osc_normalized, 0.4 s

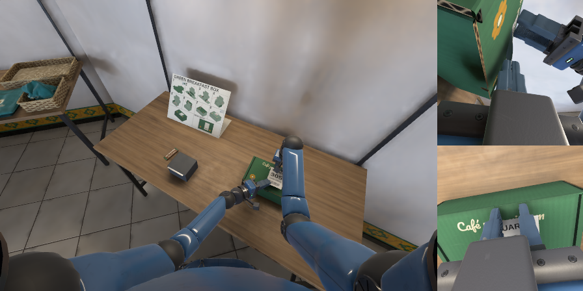R 573 -313 100, 12 -6 -99, -46 -89 0, 26. L 486 -232 104, 44 -88 -16, 17 -9 98, 0. Base. Camera 105 0 880, 62 0 -79, 0 -100 0

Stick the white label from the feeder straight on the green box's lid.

[0.002, -0.002, -0.003, -0.001, -0.004, -0.003, 0.44, -0.003, 0.004, 0.001, 0.000, 0.000, 0.000, 0.60, 0.000, 0.000, 0.000]
